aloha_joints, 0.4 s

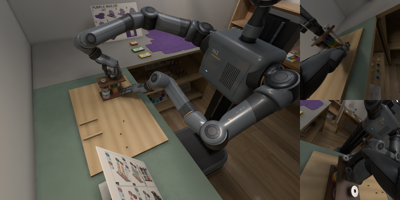R joints 89 60 -87 65 131 -111 -132, 563 -313 143, 0 0 -100, -93 38 0, 21, tips 16 28 124, 25 65 125, 6 65 124, -13 40 67. L joints 58 14 -78 101 25 -65 56, 447 -220 6, 4 -4 -100, -69 72 -6, 28, tips 58 -103 74, 33 -143 96, 6 -153 102, -22 -144 97. Torso joints 574. Base. Camera 707 388 660, -34 -62 -71, -90 44 5
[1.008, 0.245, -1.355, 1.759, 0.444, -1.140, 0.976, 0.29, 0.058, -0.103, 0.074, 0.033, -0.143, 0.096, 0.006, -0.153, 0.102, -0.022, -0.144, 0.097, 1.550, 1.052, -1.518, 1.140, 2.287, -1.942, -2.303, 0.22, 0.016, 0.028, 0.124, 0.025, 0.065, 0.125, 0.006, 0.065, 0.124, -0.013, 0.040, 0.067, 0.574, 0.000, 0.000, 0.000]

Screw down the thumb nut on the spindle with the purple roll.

[1.019, 0.230, -1.353, 1.726, 0.511, -1.161, 0.954, 0.13, 0.059, -0.103, 0.074, 0.033, -0.144, 0.096, 0.006, -0.134, 0.119, -0.022, -0.144, 0.097, 1.534, 1.168, -1.518, 1.195, 2.422, -1.735, -1.934, 0.05, 0.017, 0.030, 0.124, 0.025, 0.058, 0.125, 0.006, 0.062, 0.125, -0.013, 0.041, 0.066, 0.574, 0.000, 0.000, 0.000]
